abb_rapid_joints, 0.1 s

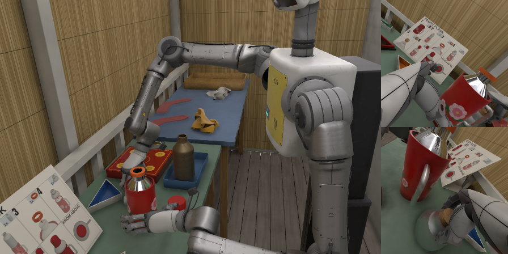R joints 93 38 -129 86 -147 2 -101, 629 -130 64, 0 0 -100, 65 76 0, 54, tips 13 14 134, 26 84 135, 7 85 135, -11 47 60. L joints -7 19 -14 108 -143 22 -122, 542 84 117, 43 -85 -31, -89 -45 0, 104, tips 6 39 115, 25 -142 112, 7 -143 113, -11 -141 110. Torso joints 778. Base. Camera 366 926 773, 3 -92 -39, -100 -1 -4
T_ROB_R: MoveAbsJ [93.2,38.2,-129.4,86.2,-146.5,1.6,-101.3], vmax, fine, tool0;
T_ROB_R: g_MoveTo 54.3;
T_ROB_R: Set_thumb [12.6,13.9,134.0];
T_ROB_R: Set_index [26.0,83.9,135.5];
T_ROB_R: Set_middle [6.6,84.8,135.0];
T_ROB_R: Set_ring [-11.1,46.8,60.2];
T_ROB_L: MoveAbsJ [-6.9,19.1,-14.4,107.6,-142.7,21.6,-122.3], vmax, fine, tool0;
T_ROB_L: g_MoveTo 103.7;
T_ROB_L: Set_thumb [5.7,38.9,115.2];
T_ROB_L: Set_index [24.7,-141.8,112.3];
T_ROB_L: Set_middle [6.9,-142.7,112.6];
T_ROB_L: Set_ring [-11.3,-141.3,109.5];
Set_torso [778.5];
Set_base [0.0,0.0,0.0];

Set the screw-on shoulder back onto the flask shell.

T_ROB_R: MoveAbsJ [94.1,38.3,-129.9,86.8,-146.2,1.5,-101.1], vmax, fine, tool0;
T_ROB_R: g_MoveTo 39.6;
T_ROB_R: Set_thumb [14.6,50.8,125.0];
T_ROB_R: Set_index [23.9,65.2,132.1];
T_ROB_R: Set_middle [6.5,65.4,129.7];
T_ROB_R: Set_ring [-11.1,46.6,60.2];
T_ROB_L: MoveAbsJ [-6.6,18.4,-14.6,107.0,-143.2,21.5,-122.4], vmax, fine, tool0;
T_ROB_L: Set_thumb [5.8,37.6,115.9];
T_ROB_L: Set_index [24.7,-138.3,116.4];
T_ROB_L: Set_middle [6.9,-139.1,116.2];
T_ROB_L: Set_ring [-11.4,-139.0,112.7];
